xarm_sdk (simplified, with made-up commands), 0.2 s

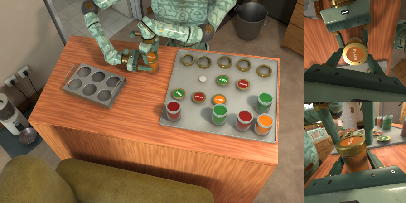R 494 -103 52, -7 99 -13, 100 7 1, 68. L 495 -101 104, -1 -1 -100, -93 37 0, 74. Base. Camera 1493 250 1297, -51 -20 -84, -23 97 -9
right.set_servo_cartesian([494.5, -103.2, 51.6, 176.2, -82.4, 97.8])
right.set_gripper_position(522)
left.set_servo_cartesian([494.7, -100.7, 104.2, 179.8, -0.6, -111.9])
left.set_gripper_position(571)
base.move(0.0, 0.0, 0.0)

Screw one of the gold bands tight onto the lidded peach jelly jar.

right.set_servo_cartesian([494.0, -103.3, 51.1, 174.7, -81.9, 100.3])
right.set_gripper_position(723)
left.set_servo_cartesian([494.9, -99.8, 102.7, 179.4, -0.3, -112.8])
left.set_gripper_position(710)
